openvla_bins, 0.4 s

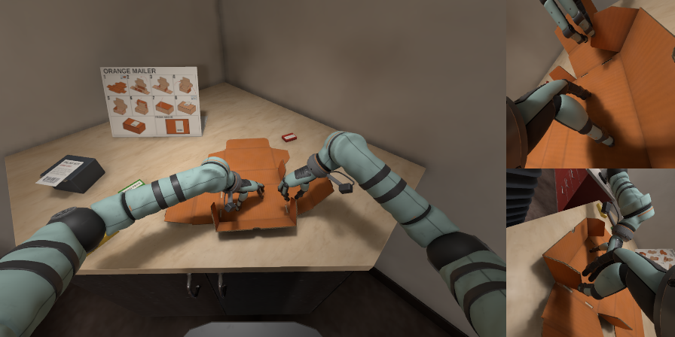R 114 82 575, 0 67 74, -100 -1 1, 14, tips 14 25 104, 20 51 106, 3 52 105. L -10 110 647, 1 71 70, -83 40 -39, 81, tips 13 7 104, 17 -86 105, 3 -89 104. Base. Head 0 41. Camera 542, 0 -72 -70

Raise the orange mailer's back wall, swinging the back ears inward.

127 84 150 147 126 128 82 127 128 128 126 129 128 128 129 128 128 128 128 128 128 128 255 128 128 128 128 128 128 128 128 128 128 128 128 128 128
